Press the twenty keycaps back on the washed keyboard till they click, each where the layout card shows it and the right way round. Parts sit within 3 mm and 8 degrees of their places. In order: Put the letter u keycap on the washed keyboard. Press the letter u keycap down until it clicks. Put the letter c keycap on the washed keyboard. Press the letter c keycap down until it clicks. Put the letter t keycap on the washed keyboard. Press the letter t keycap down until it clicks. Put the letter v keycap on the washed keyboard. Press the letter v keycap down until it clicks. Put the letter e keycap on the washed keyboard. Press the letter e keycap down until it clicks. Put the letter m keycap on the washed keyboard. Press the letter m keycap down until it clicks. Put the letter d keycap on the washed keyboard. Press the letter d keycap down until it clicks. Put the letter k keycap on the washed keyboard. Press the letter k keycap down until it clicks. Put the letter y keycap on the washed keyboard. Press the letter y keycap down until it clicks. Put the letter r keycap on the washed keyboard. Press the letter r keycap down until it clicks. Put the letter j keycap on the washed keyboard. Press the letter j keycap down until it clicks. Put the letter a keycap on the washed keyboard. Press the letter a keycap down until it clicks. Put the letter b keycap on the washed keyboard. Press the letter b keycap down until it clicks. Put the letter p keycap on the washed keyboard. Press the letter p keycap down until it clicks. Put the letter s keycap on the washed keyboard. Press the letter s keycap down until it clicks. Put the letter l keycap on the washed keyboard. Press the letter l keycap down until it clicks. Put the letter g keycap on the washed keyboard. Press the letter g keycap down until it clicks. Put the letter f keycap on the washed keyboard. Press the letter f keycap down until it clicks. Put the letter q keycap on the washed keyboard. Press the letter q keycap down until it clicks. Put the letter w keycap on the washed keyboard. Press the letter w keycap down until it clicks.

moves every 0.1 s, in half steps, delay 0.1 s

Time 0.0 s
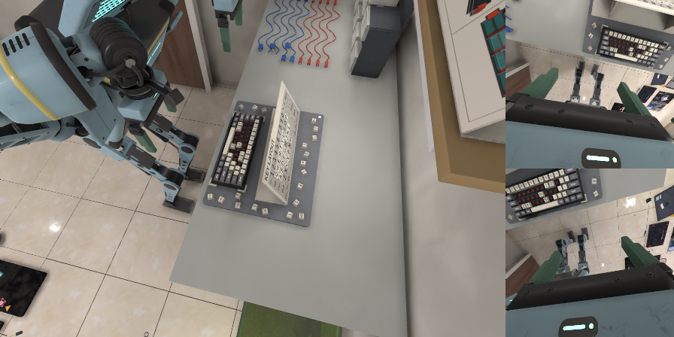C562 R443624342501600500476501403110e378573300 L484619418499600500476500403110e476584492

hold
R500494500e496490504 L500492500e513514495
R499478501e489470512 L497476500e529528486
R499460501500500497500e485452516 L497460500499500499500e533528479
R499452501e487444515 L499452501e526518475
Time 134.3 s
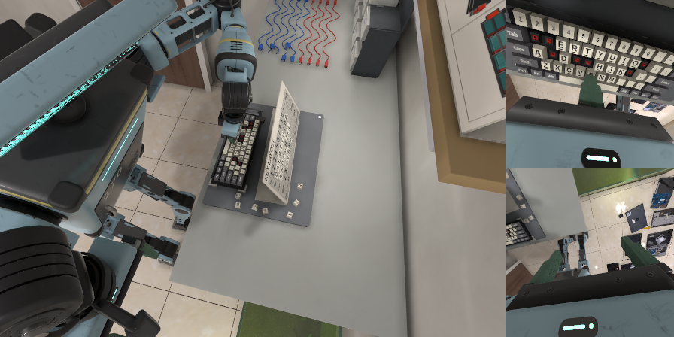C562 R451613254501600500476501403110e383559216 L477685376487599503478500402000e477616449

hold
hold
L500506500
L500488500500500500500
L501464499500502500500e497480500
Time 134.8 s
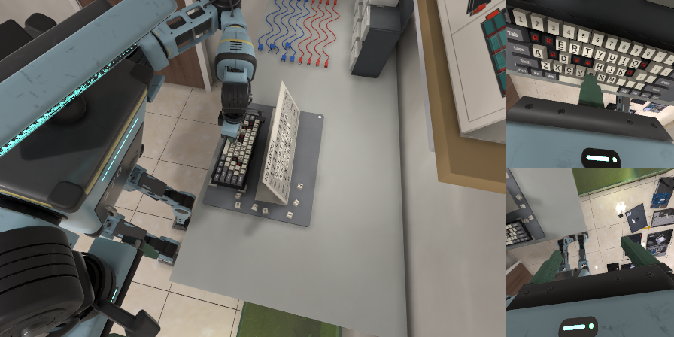C562 R451613254501600500476501403110e383559216 L477685376486599503478500402000e477616449

L507438495500502500526e497468500
L522414485500504500500e505454488
L537398471500506500500
L557398458500508500500
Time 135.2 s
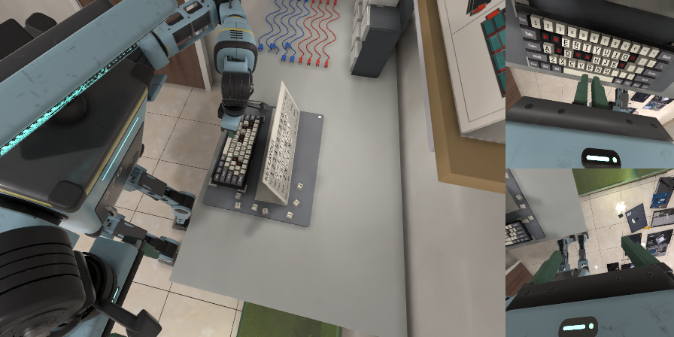C562 R451613254501600500476501403110e383558217 L481670373487599503476500403023e478607446

L571412448501508501500
L585432439500508500500
L592452432500510500500e539472419
L599476427500510500500e541484407
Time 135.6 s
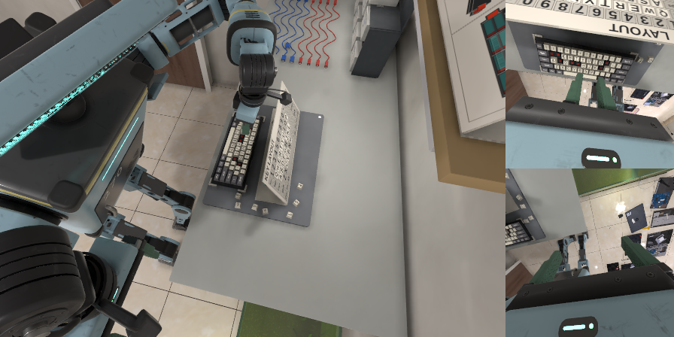C562 R451613254501600500476501403110e383558217 L497653362487599504470500405026e486599431

L603498426500510500500e538496405
L600524429500510500500
L594546432501510499500
L583572438500510497500
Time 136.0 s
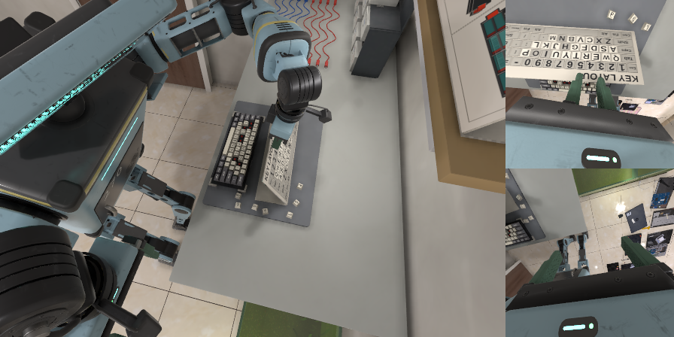C562 R451613254501600500476500403110e383558217 L518654346486599505463499407026e494602410

L573590447500508497500
L552600464500506497500e514550437
L534604474500506497500e508548456
L516586488
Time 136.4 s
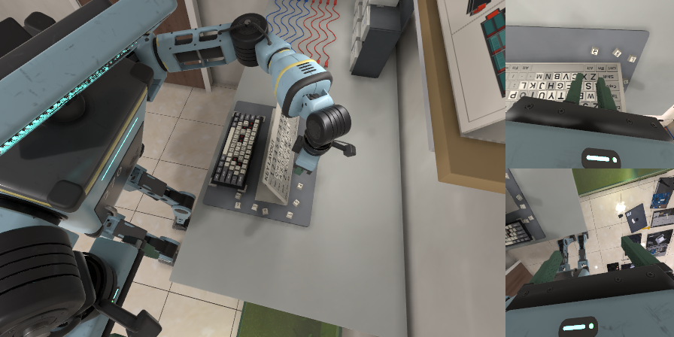C562 R451613254501600500476501403110e383558216 L532672336487599506458500409026e497612396

L506562497499502499500
L501538501
L499522501500502500500
L499508501
